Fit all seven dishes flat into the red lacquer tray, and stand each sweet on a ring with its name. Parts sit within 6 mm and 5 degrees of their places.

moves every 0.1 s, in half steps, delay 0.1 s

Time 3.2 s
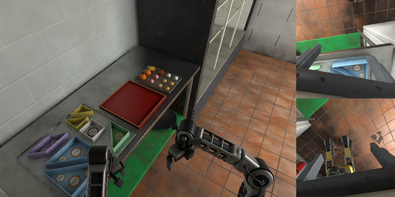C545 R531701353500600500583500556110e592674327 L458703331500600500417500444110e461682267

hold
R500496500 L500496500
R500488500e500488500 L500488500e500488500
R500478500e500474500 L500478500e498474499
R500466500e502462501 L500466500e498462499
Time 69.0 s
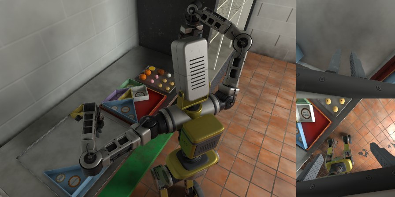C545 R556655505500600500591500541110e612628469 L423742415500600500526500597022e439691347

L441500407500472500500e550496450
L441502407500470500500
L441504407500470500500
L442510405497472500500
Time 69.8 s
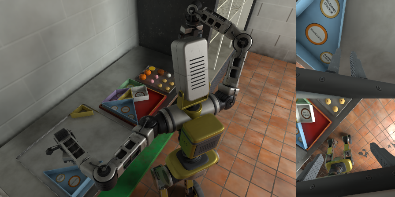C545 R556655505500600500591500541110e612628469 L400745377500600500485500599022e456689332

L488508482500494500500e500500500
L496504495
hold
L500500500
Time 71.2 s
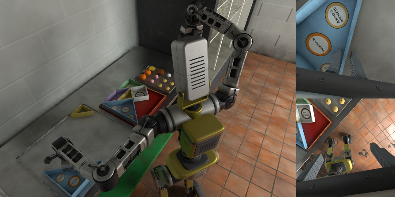C545 R556655505500600500591500541110e612628469 L398754373500600500481500598022e456690332

L500500500
L500500500500500500478
hold
hold
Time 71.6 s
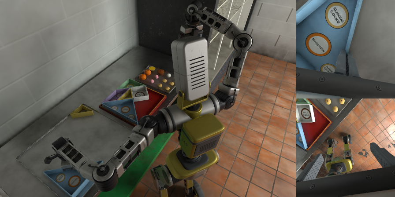C545 R556655505500600500591500541110e612628469 L398754373500600500481500598003e456690332

hold
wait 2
L500494500
L500484500
L500462500
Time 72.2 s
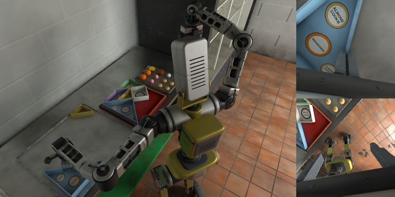C545 R556655505500600500591500541110e612628469 L398754373500600500481500598003e456690332

L502442501e504494498
L503430507500502500500e499494502
L507432515500506500500e494492505
L513452536497518500500e486498510
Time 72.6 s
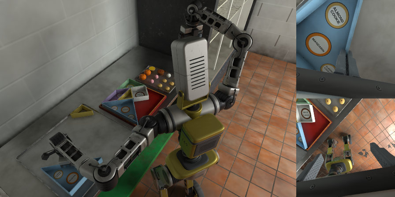C545 R556655505500600500591500541110e612628469 L398743374500600501482499598003e456689331

L522474562497530500500e481500513
L532490586500540500500e469502522
L541498598501546498500e462506529
L546498604500550500500
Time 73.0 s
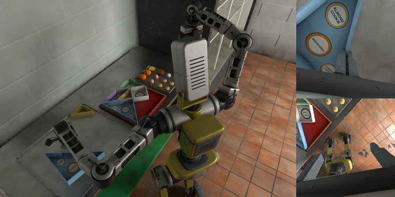C545 R556655505500600500591500541110e612628469 L403737388500600500506500600003e450689336

L552500603500550500500
L556498601500550500500
L558498598500550500500
L563498594500550500500
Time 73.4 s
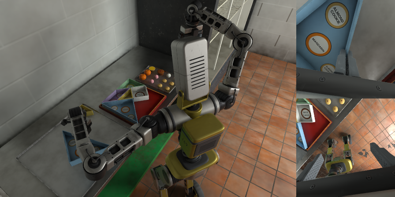C545 R556655505500600500591500541110e612628469 L413737408500600500538500593003e443689342

L567498592500550500500
L571500590500550500500
L575500588500552500500
L578498583500552500500
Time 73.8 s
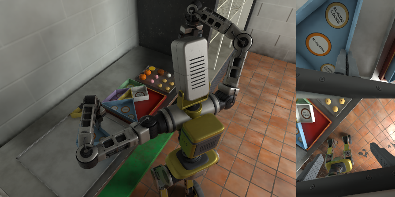C545 R556655505500600500591500541110e612628469 L429737430500600500573500569003e430692361

L581498580500550500500
L586498576500550500500
L588498573500550500500e476514613
L592498568500550500500e486510616
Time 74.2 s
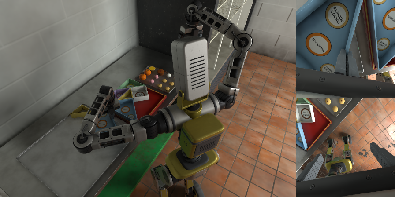C545 R556655505500600500591500541110e612628469 L444737445500600500591500541003e425696377

L594498564500550500500e495508617
L598498560500550500500e506506619
L600498556500550500500
L603502551500550500500
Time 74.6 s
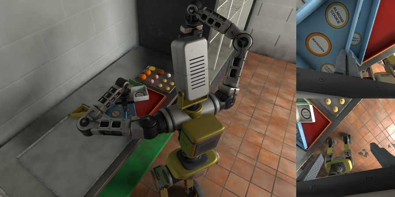C545 R556655505500600500591500541110e612628469 L467737460500600500600500500003e424698409

L604504547502550501500
L605508543502550501500e542486606
L603512539500548500500e550478599
L591510531500542500500
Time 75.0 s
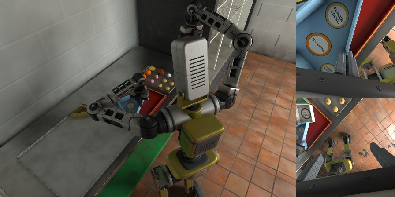C545 R556655505500600500591500541110e612628469 L487738469500600500595500468003e431698427

L574508523501534498500
L548506515501522498500
L524504507500510500500
L508500503
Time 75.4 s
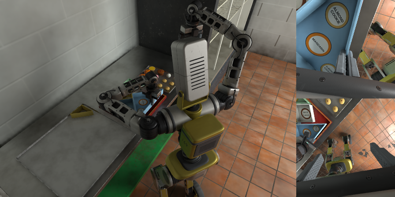C545 R556655505500600500591500541110e612629469 L503740475500600499583500445003e440697441

L500498500502500501500
hold
hold
L500506500
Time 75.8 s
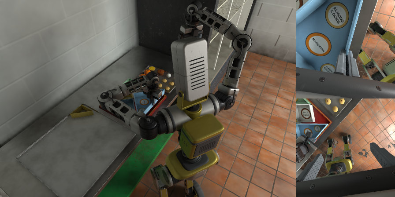C545 R556655505500600500591500541110e612629469 L504741475500600500583500444003e441697442

L500516500
L500522500
L499522502
L496524502
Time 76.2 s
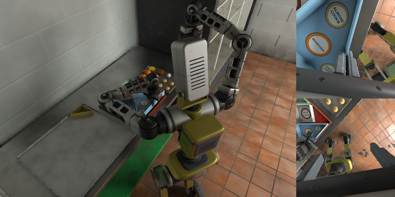C545 R556655505500600500591500541110e612629469 L504744475500600500583500444003e440699442

L493524503
L495524504
L498522503
L500520500
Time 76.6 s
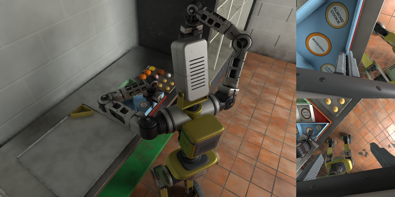C545 R556655505500600500591500541110e612629469 L503750476500600500583500444003e440702441

L501516498
L501510498
L500506500
hold
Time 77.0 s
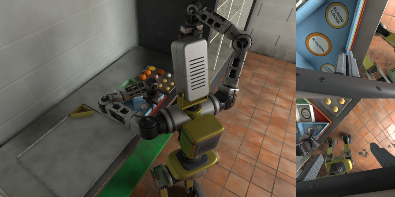C545 R556655505500600500591500541110e612629469 L503753475500600500583500444003e440704441

hold
L500502500500500500519
hold
hold
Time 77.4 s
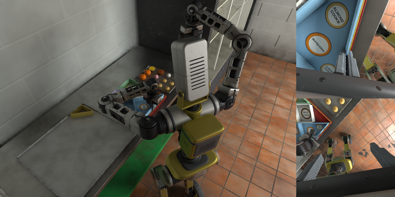C545 R556655505500600500591500541110e612629469 L503753475500600500583500444014e440704441

hold
hold
L500494500
L500486500
L500470500
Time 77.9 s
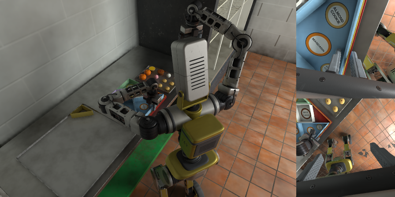C545 R556655505500600500591500541110e612629469 L503753475500600500583500444022e440704441

L496456499
L484454498500504500500
L468462497500506500500
L439478496500512500500
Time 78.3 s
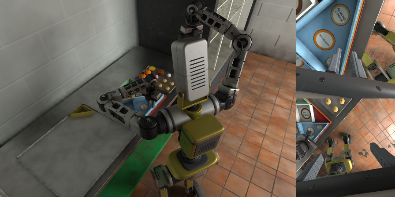C545 R556655505500600500591500541110e612629469 L500744475500600500582500442022e439700440

L413490495500516500500
L398498491500520500500
L391500491499522502500
L388500492499522502500
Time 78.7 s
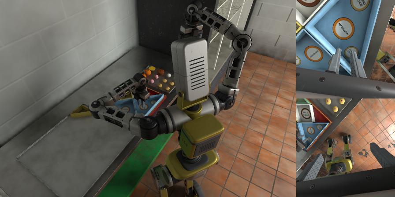C545 R556655505500600500591500541110e612629469 L479742474500600500572500431022e429699423

L388500492500522500500
L388500492500522500500e479492429
L388500492500522500500e485492435
L388500492500522500500e489494443
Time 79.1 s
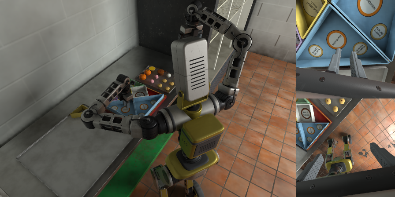C545 R556655505500600500591500541110e612629469 L458742472500600500562500422022e425698411

L388502492499522502500e492496450
L388500492499522502500
L388500492500522500500
L388500492502522501500
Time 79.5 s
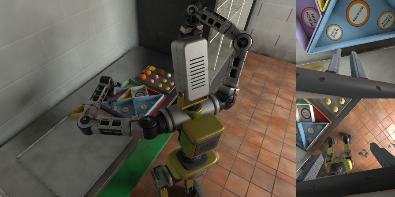C545 R556655505500600500591500541110e612628469 L431742470501600500547499412022e423697399

L388500492502522501500
L388504492499522502500
L388508492499524502500
L393512492500524500500
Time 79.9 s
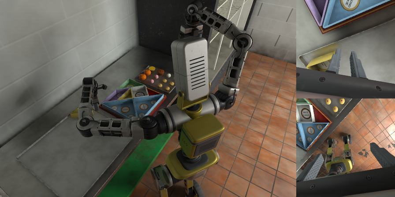C545 R556655505500600500591500541110e612628469 L410743468500600499534499406022e423697398

L397514493502520501500
L416516494500516503500
L439516496500512503500
L466512500500508500500
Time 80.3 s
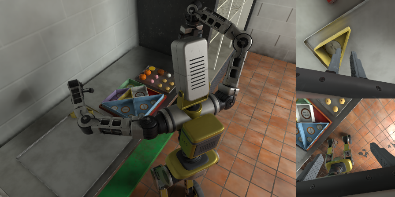C545 R556655505500600500591500541110e612628469 L390746466500600500521500402022e423698402

L484506501
hold
L500500503500500503500
L502500501
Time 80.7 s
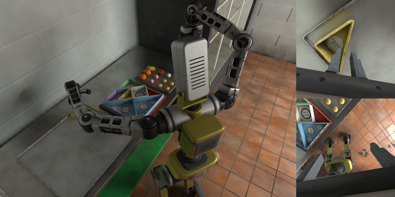C545 R556655505500600500591500541110e612628469 L387747466500600500519500402022e424698405

hold
L500502500
L500510500
L500520500
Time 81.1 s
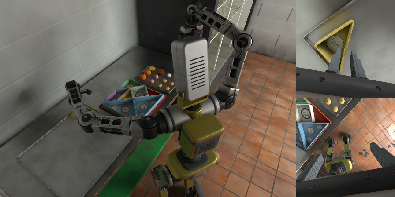C545 R556655505500600500591500541110e612628469 L387747466500600500519500402022e424698404

L500528500
L500528500
L500522500
L502516501
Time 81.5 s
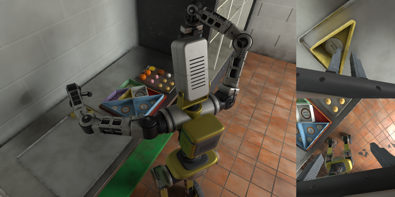C545 R556655505500600500591500541110e612628469 L387753466500600500519500402022e424700404

hold
L500502500
hold
L500500500500500500478
hold
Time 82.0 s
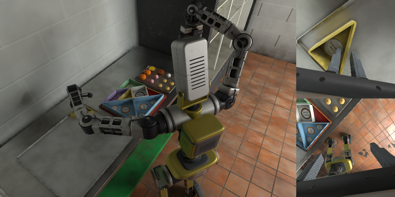C545 R556655505500600500591500541110e612628469 L387754466500600500519500402022e424700404

hold
hold
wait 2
L500494500
L500486500
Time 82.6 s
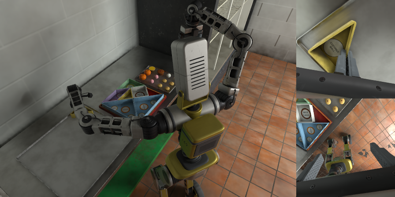C545 R556655505500600500591500541110e612628469 L387754466500600500519500402002e424700404

L499464502
L500446500
L503434502500498500500
L511436505500494500500
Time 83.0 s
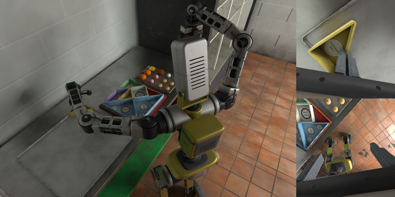C545 R556655505500600500591500541110e612628469 L387748466500600500519500402002e424698404

L530450514500484500500
L551470522500472500500
L574488531500460500500e498496499
L591496538501450498500e499498504
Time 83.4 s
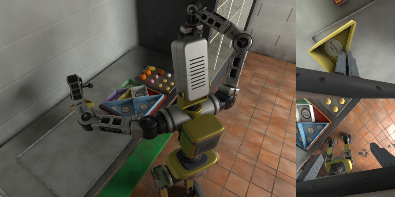C545 R556655505500600500591500541110e612628469 L395737470500600500534500406002e424695405

L599500544501446498500e502500514
L601500545501444498500
L602500543500444500500
L602500543500444500500
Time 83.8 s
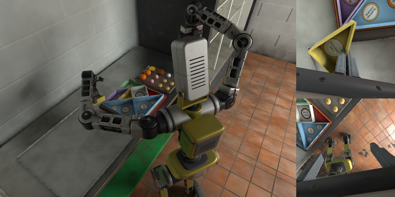C545 R556655505500600500591500541110e612628469 L416737479500600500568500426002e424695409

L602498543501442498500
L601498545501442498500
L601500545500444500500
L602500543500444500500
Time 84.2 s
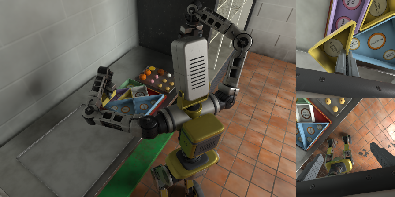C545 R556655505500600500591500541110e612628469 L435737487500600500589500455002e426696417

L600500542501442498500
L600500542501442498500
L601500545500444500500
L601500545500444500500e543490567
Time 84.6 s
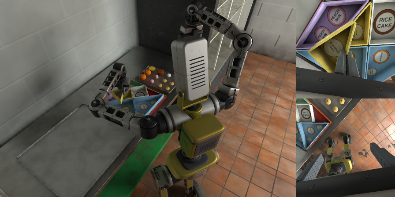C545 R556655505500600500591500541110e612628469 L456737496500600500600500495002e432697430

L601500545500444500500e550492568
L599498544500442500500e556494567
L602502543501444498500
L602506543501444498500
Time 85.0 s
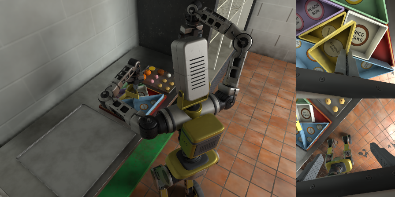C545 R556655505500600500591500541110e612628469 L478737506500600500593500536002e443695444

L600510542500444500500
L596512541500446500500
L582512536500454500500
L566510528500462500500
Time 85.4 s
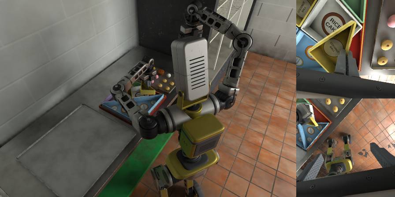C545 R556655505500600500591500541110e612628469 L499739515500600500571500570002e458696457

L540506516502476501500
L519502508502488501500
L505500503
hold
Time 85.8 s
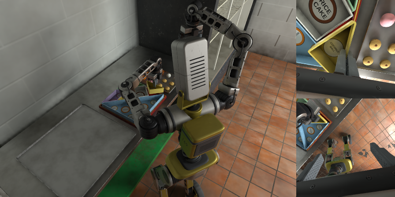C545 R556655505500600500591500541110e612628469 L509740519500600500556500583002e467696461

hold
L500508500
L500516500498500499500
L500522500
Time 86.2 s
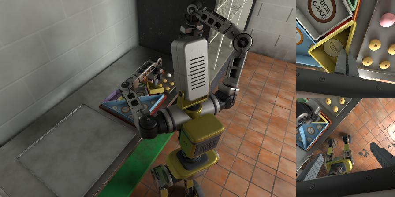C545 R556655505500600500591500541110e612628469 L509742519500600500556500583002e467697461

L500524500
L498524496
L496526495
L496526495
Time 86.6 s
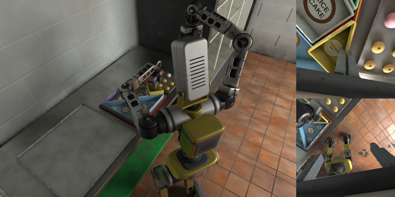C545 R556655505500600500591500541110e612628469 L509748519500600499556500583002e466699461

L498524499
L499520502
L500518503
L499514502
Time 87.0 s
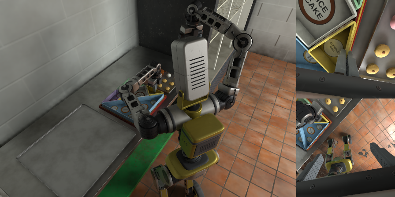C545 R556655505500600500591500541110e612628469 L509752519500600499556500583002e466702461

L500508500
hold
hold
L500502500500500500519
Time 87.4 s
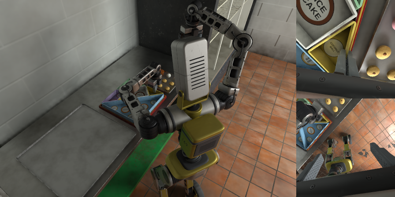C545 R556655505500600500591500541110e612628469 L509753519500600500556500583002e466702461

hold
hold
hold
L500496500
L500490500
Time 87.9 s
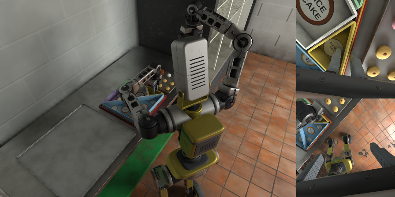C545 R556655505500600500591500541110e612628469 L509753519500600500556500583021e466702461

L500476500
L498454499
L494434491
L486420478
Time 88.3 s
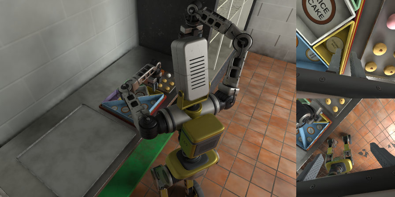C545 R556655505500600500591500541110e612628469 L508744518500600500556500583021e465698461

L473422459500502500500
L457436440500504500500e438458463
L447460423500506500500e422466447
L441480414499506502500e417474434
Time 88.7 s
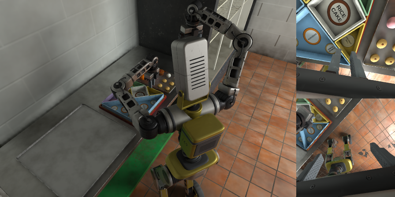C545 R556655505500600500591500541110e612628469 L501732509500600501558499582021e457692456

L439494410497506500500e420480426
L439500410498506499500
L439502410498508499500
L441502411497508500500
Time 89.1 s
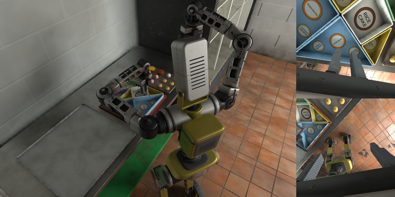C545 R556655505500600500591500541110e612628469 L489730490500600501561499579021e440687441

L446502420497506500500
L454502433498504499500
L468502452498504499500
L483502473
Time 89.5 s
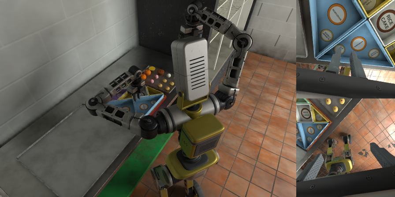C545 R556655505500600500591500541110e612628469 L477730473500600501565499576021e428689422

L494502488
hold
L498500499
hold
hold
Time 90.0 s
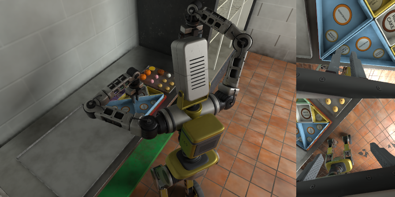C545 R556655505500600500591500541110e612628469 L476730471500600500565500576021e428690420

B500500502
B500500510
B500500521
B500500532
L498500499 B500500542
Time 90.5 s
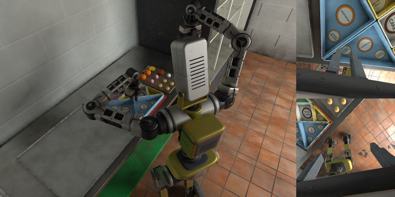C545 R552655505500600500589500545110e608628473 L474730468500600500562500578021e427690413

R498500499 B500500552
B500500560
R497500500 B500500567
B500500573
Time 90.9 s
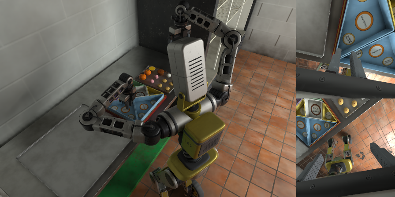C545 R538655504500600500583500556110e600628479 L466730457500600500551500586021e427690398

R498500499 B500500577
L500500497 B500500579
B500500581
B500500580
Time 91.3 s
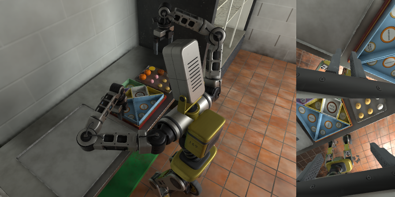C545 R516655498500600500568500573110e581628487 L456730436500600500530500595021e432690370

B500500578
B500500574
B500500569
B500500563
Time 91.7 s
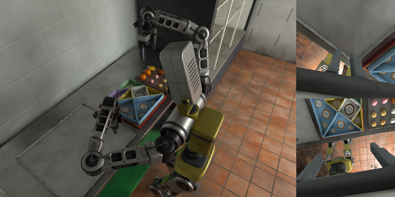C545 R493655486500600500547500588110e557628492 L452730410500600500505500600021e446690337

B500500555
R502500501 L500500503 B500500546
B500500535
B500500525
